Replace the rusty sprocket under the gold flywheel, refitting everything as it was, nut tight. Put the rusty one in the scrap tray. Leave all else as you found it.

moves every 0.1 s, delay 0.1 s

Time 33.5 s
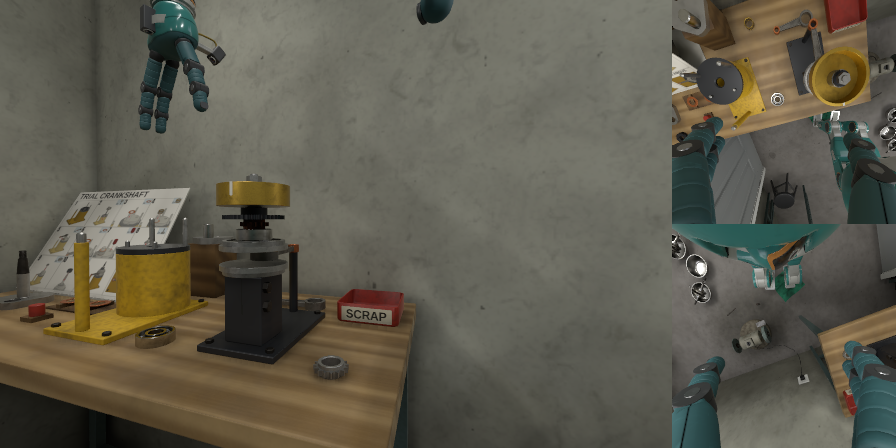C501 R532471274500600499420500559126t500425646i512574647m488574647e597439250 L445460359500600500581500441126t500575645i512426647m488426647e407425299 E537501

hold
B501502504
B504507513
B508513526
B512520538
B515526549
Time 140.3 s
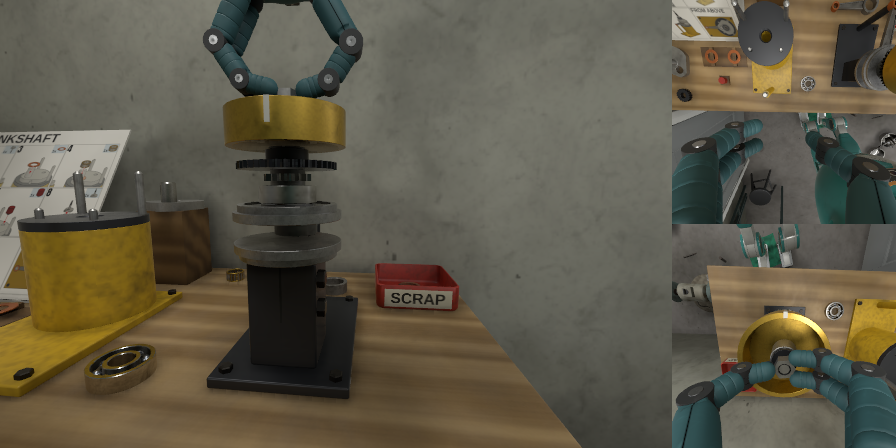C508 R495482317500600500400500502013t500483629i512513631m488513631e561409286 L436465301500600500599500486046t500532645i512469646m488469646e386428251 E495508

R501500500t500499500i500499500m500499500
R500500500500497500500t500498500i500502500m500502500
R500501500500492500500t500497500i500503500m500503500
R500501499500474500500t500496500i500505500m500505500
R500500499500454500500t500496500i500506500m500506500e512520519
R500500500500445500500t500498500i500505500m500505500e513527524
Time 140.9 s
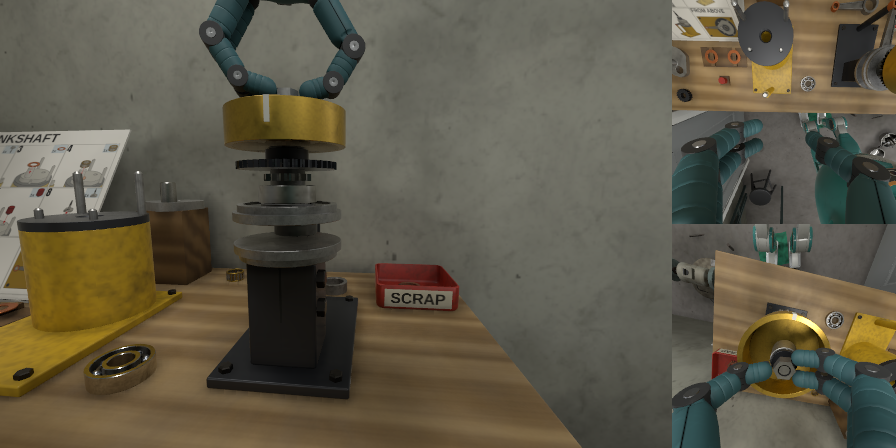C508 R495482317500600500406500465022t500479629i512517631m488517631e563413289 L436465301500600500599500486046t500532645i512469646m488469646e386428251 E495508

R500500501500444500500
R500500500500445499500
R500500499500444499500t500501500
R500500499500443500500
R500500500500443500500
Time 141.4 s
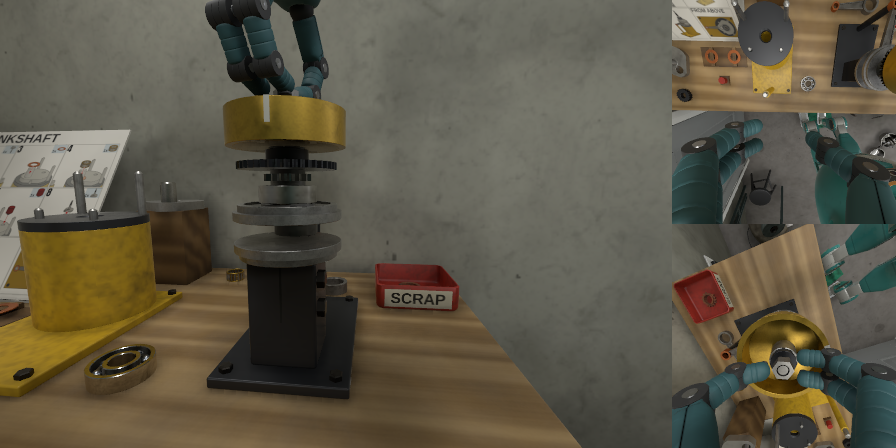C508 R495482317500600500472500404025t500478629i512520631m488520631e566421296 L436465301500600500599500486046t500532645i512469646m488469646e386428251 E495508

R500500500500444499500e501511507
R499500500500444499500
R499500500500444500500
R500501500500444500500e501507504
R501500500500444500500
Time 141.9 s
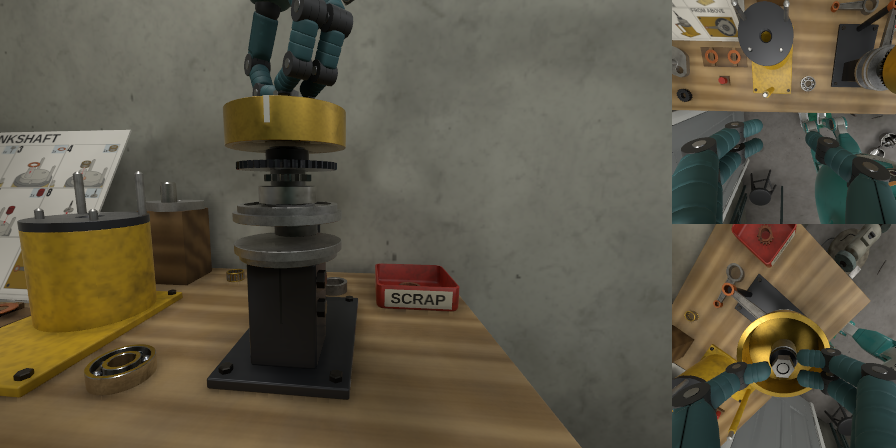C508 R495482317500600500569500427025t500479629i512520631m488520631e567428300 L436465301500600500599500486046t500532645i512469646m488469646e386428251 E495508

R500500500500443500500
R500500500500444499500e500510505
R500500500500444499500
R500500500500444500500
R500500500500444500500
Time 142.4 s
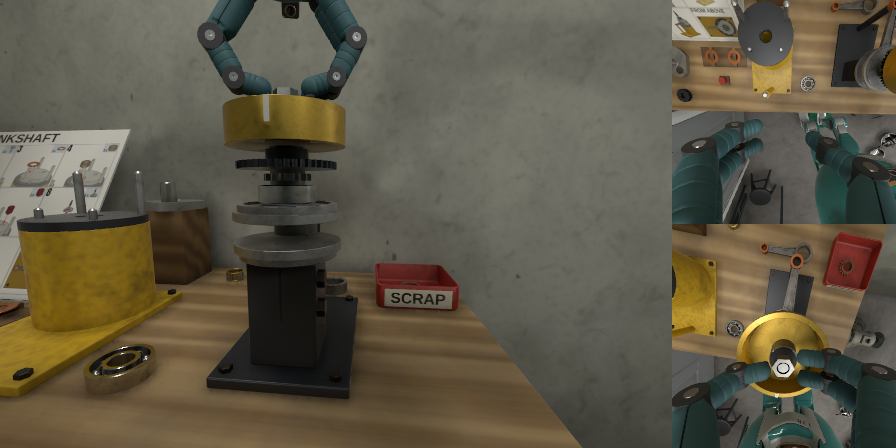C508 R495482317500600500598500522025t500479629i512520631m488520631e567432302 L436465301500600500599500486046t500532645i512469646m488469646e386428251 E495508

R500500500501443500500e499508504
R500500500501443500500
R500500500500444499500
R500501500500444499500
R500500500500443500500
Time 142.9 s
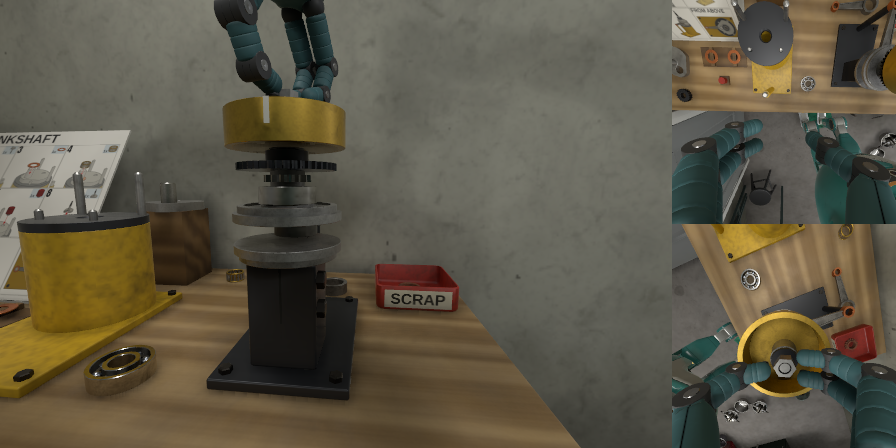C508 R496482317500600500521500598025t500479629i512520631m488520631e567440306 L436465301500600500599500486046t500532645i512469646m488469646e386428251 E495508

R500500500500443500500e499508503
R500500500500444499500e499500500
R500500500500444499500e500495498
R500500500500444500500
R500500500500447500500
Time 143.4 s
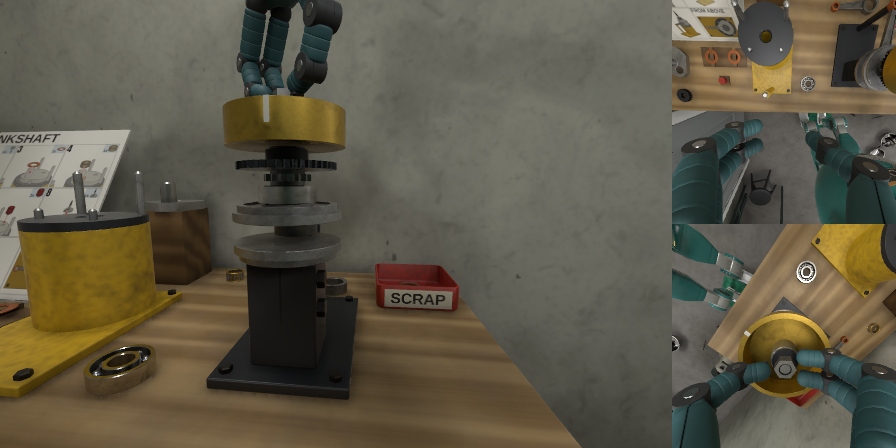C508 R496482317500600500433500574025t500479629i512520631m488520631e567440306 L436465301500600500599500486046t500532645i512469646m488469646e386428251 E495508

R500500500500466500500
hold
R500500500500498500500
hold
hold
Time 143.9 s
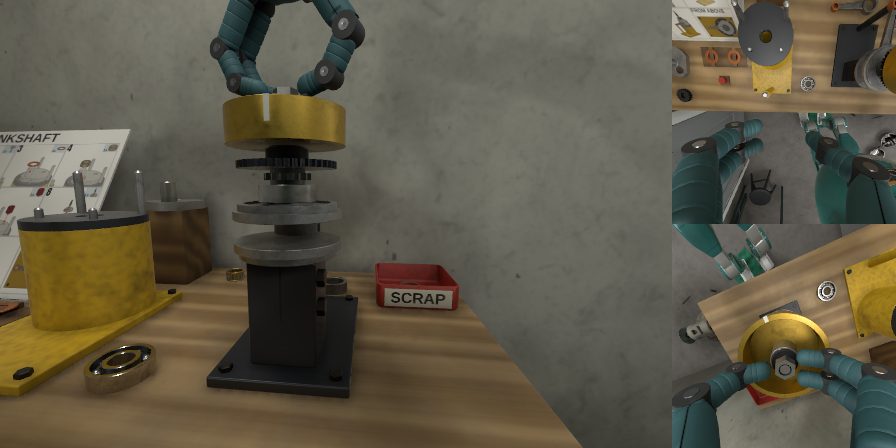C508 R496482317500600500409500542025t500479629i512520631m488520631e566443307 L436464301500600500599500486046t500532645i512469646m488469646e386428251 E495508

Rt500504500i500496500m500496500
R500500500500501500500t500505500i500495500m500495500
Ri500495500m500495500
R500500500500502500500t500503500i500495500m500495500
Rt500503500i500495500m500495500
R500500500500503500500t500498500i500495500m500499500
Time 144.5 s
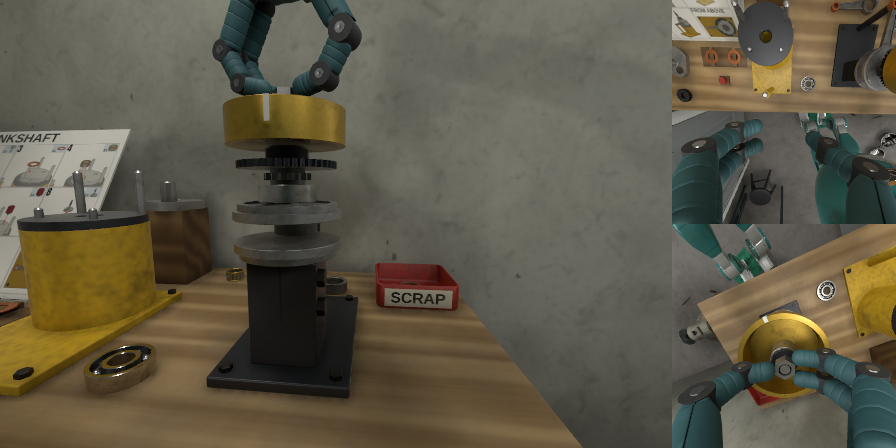C508 R496482317500600500410500544015t500483629i512514631m488515631e566443307 L436465301500600500599500486046t500532645i512469646m488469646e386428251 E495508

R500500500500505500500i500495500
R500500500500511500500t500501499i500499499m500498499
R500500500500530500500t500504498i500498498m500496498
R500500500500549500500e502489496
R500500500500558500500i500498498m500496498
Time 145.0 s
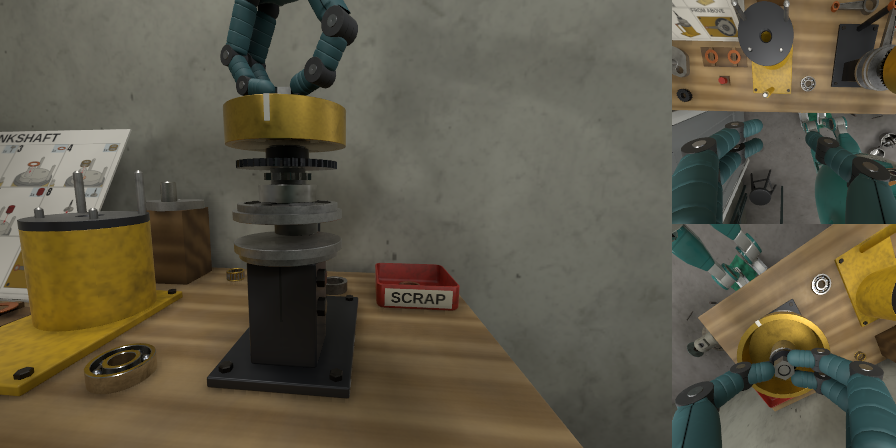C508 R495482317500600500422500563013t500483629i512512631m488514631e566442307 L436465301500600500599500486046t500532645i512469646m488469646e386428251 E495508

R500500500500560500500t500504498i500497498
R501500500500560501500m500495498
R501500500500560501500t500505498i500496498e502488495
R501500500500560501500
R501500500500560500500t500506498i500495498m500494498
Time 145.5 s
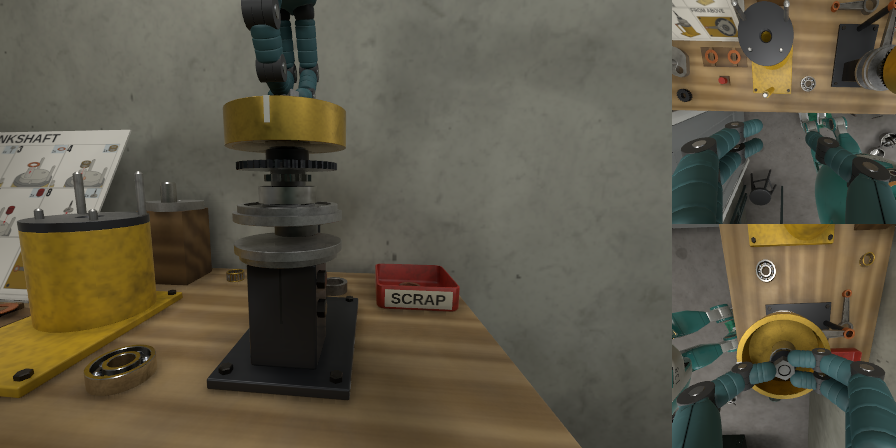C508 R495482317500600500520500598012t500484629i512512630m488513631e567436304 L436465301500600500599500486046t500532645i512469646m488469646e386428251 E495508

R501500499500561500500m500494497e501488494
R501500499500560501500i500494497
R501500499500560501500e501487493
R500500499500560501500
R500500499500560501500
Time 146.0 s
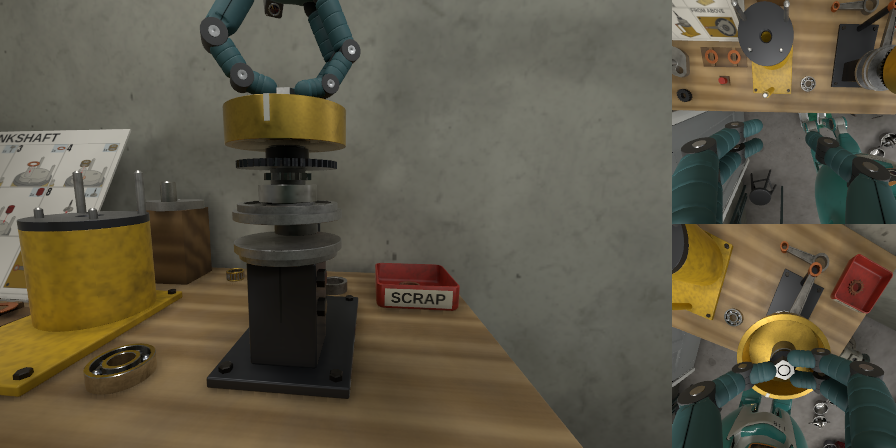C508 R495482318500600500599500515011t500484629i512511630m488513631e567428300 L436465301500600500599500486046t500532645i512469646m488469646e386428251 E495508

R500500499499560501500e499486492
R500500499499560501500
R500500499500560500500
R500500499500560500500
R500500499500560500500e496485490
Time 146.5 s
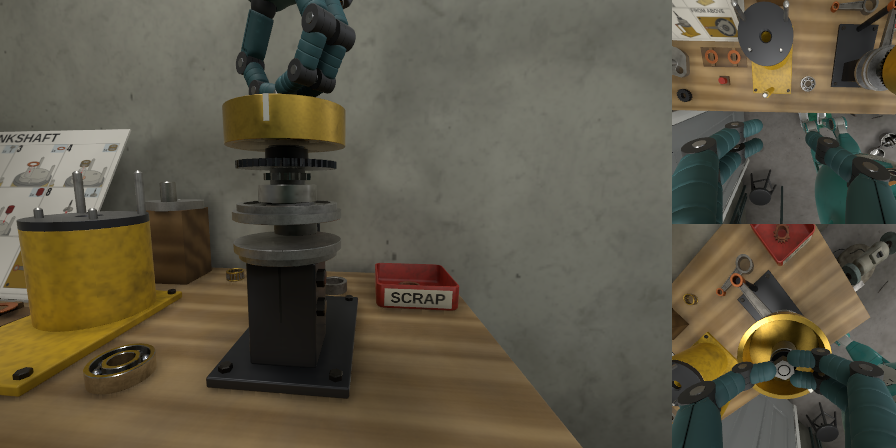C508 R495482317500600500558500419011t500484629i512511630m488513631e566422296 L436465301500600500599500486046t500532645i512469646m488469646e386428251 E495508

R499500499500560501500
R499500499501561500500
R500500500500560500500
R500500500500560500500e493484487
R500500500501560501500
